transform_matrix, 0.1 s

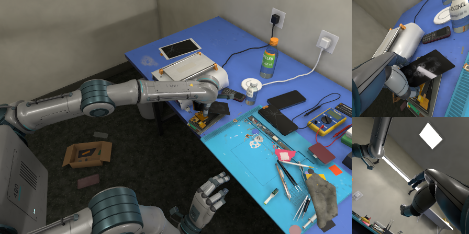R 634 -106 99, 96 27 2, -5 11 99, 59, tips 15 11 122, 23 85 123, 6 85 123, -9 32 79, -18 32 70. L 716 257 45, -5 1 -100, -27 -96 1, 49, tips 15 -15 122, 24 -85 123, 6 -73 122, -8 -29 63, -17 -31 56. Camera 444 -423 797, 15 66 -74, 95 -29 -8
right matrix: -0.264 -0.049 0.963 0.634 0.957 0.110 0.268 -0.106 -0.119 0.993 0.018 0.099; gripper: 0.059; thumb: 0.015 0.011 0.122; index: 0.023 0.085 0.123; middle: 0.006 0.085 0.123; ring: -0.009 0.032 0.079; little: -0.018 0.032 0.070
left matrix: 0.962 -0.268 -0.051 0.716 -0.268 -0.963 0.008 0.257 -0.052 0.006 -0.999 0.045; gripper: 0.049; thumb: 0.015 -0.015 0.122; index: 0.024 -0.085 0.123; middle: 0.006 -0.073 0.122; ring: -0.008 -0.029 0.063; little: -0.017 -0.031 0.056

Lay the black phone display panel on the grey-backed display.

right matrix: -0.264 -0.050 0.963 0.634 0.957 0.109 0.268 -0.106 -0.119 0.993 0.019 0.099; index: 0.024 0.084 0.123; ring: -0.009 0.032 0.078; little: -0.018 0.032 0.071
left matrix: 0.962 -0.267 -0.051 0.716 -0.267 -0.964 0.011 0.257 -0.052 0.003 -0.999 0.039; gripper: 0.034; thumb: 0.017 -0.026 0.121; index: 0.023 -0.073 0.123; middle: 0.006 -0.071 0.121; ring: -0.008 -0.029 0.062; little: -0.017 -0.031 0.057
